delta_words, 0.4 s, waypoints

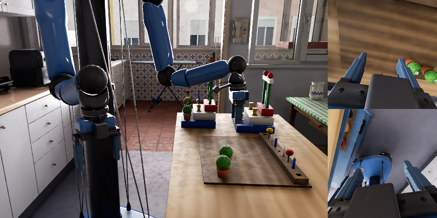R -182 330 654, 0 100 0, -83 0 -56, 94. L 307 336 1045, 7 100 0, -8 1 -100, 70. Base. Camera 495, 0 27 96, 100 0 0

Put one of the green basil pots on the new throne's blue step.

R right 0 L left 69 down 44 near 128 ccw 2 tipleft 4 B500500500
